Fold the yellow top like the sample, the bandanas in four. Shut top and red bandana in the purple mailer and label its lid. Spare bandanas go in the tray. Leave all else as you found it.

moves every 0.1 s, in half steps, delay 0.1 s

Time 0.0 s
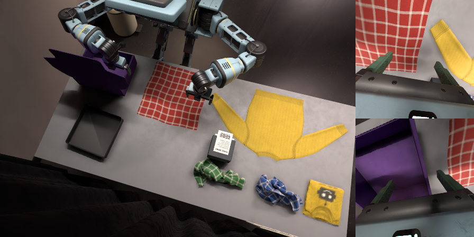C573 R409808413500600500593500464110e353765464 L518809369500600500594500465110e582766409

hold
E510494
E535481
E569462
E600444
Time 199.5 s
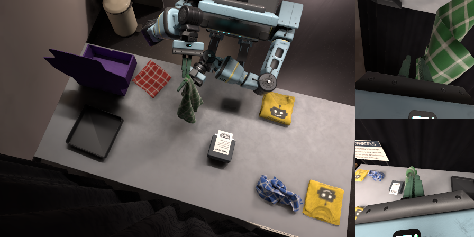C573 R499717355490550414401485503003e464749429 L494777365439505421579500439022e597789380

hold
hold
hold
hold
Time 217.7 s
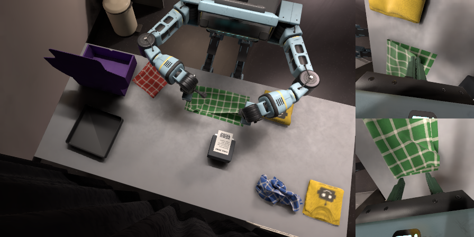C573 R505821381504599513471514405055e452776431 L580822352509595530473531409002e641774374

L499516482502500499500
L498520480504500499500
L498522480
L496522480504500499500
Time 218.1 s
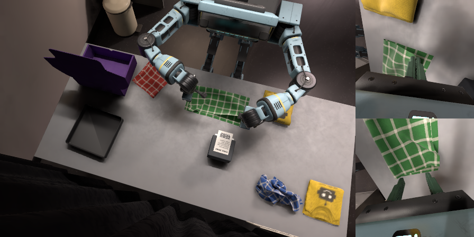C573 R505821381504599513471514405055e452776431 L579826348510594532473533410002e638776374

L496522480
L496524480502500499500
L496524480504500499500
L497524484
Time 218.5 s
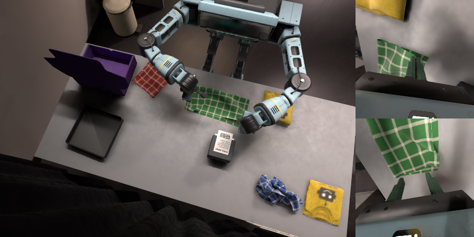C573 R505821381504599513471514405055e452776431 L579831344510593534473536411002e633779374

L496522487502500499500
L497516489
L498510492
L499506496
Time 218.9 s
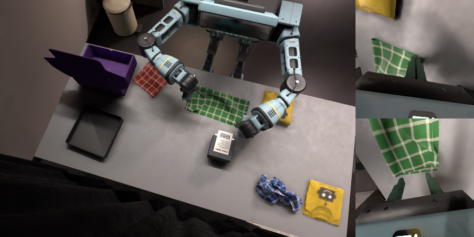C573 R505821381504599513471514405055e452776431 L578835341511593536473537411002e629781374

hold
hold
hold
R502498501 L501498498502500499507
R505498503 L501496496502500499521
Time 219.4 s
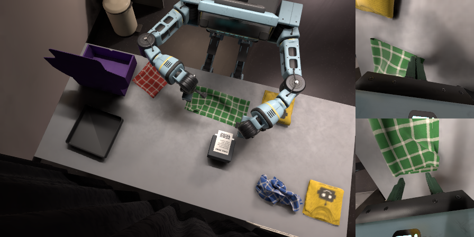C573 R505821381504599513471514405055e452776431 L578835341511593536473537411002e628782374

R507498502500502500500 L498492494
R509498503498504501503 L496490495498502501513
R514496506497514503500 L494482495495506504500
R518494511493526504505 L493472496494512508506
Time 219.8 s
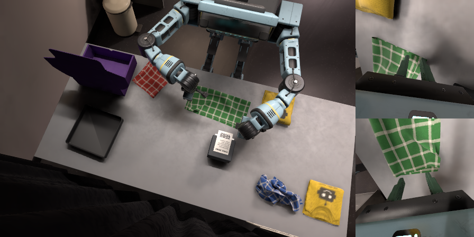C573 R507821381504599512469513406058e452776431 L578833339511593535472537411029e627781374

R520494513491530505500e499486502 L493464496494514508500
R522496512493532504500e499486502 L489464497494516508506
R526498511493532504500 L487472500492518509500
R526500509493532504504 L488480502492518509504e506484498
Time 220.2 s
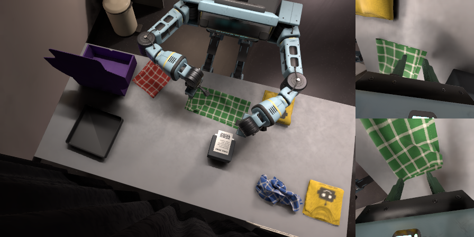C573 R511820384502600506448506415060e452773431 L575826339509595530460531414041e628777374

R525500507492532502500 L487486504494522508500e502486499
R525500507494530502500 L483492507498530507504e497492503
R525500507496530501500 L479494508498534507500
R526500505496530499503 L479496508496532507504
